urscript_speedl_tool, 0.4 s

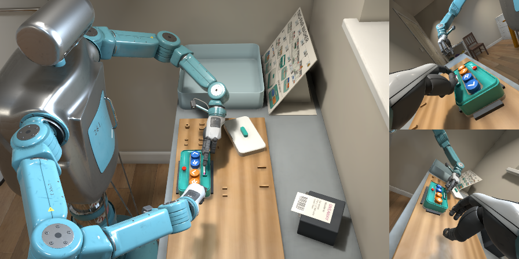R -50 937 681, 1 97 25, 46 -22 86, 33, tips 15 23 125, 24 71 125, 6 71 125. L -5 995 937, -19 92 -34, -4 34 94, 0, tips 33 -78 95, 29 -110 121, 5 -40 64. Base. Camera 1067, -3 68 73, 100 5 0

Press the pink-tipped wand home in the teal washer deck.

speedl(in_tool([0.000, 0.000, 0.000, 0.00, 0.00, 0.00]), a=5) # right
rq_move(166) # right
set_thumb([0.000, 0.000, 0.000]) # right
set_index([0.000, 0.000, 0.000]) # right
set_middle([0.000, 0.000, 0.000]) # right
speedl(in_tool([-0.009, 0.017, 0.042, 0.14, 0.08, 0.00]), a=5) # left
rq_move(255) # left
set_thumb([0.000, 0.000, 0.000]) # left
set_index([0.000, 0.000, 0.000]) # left
set_middle([0.000, 0.000, 0.000]) # left
set_base([0.000, 0.000, 0.000])
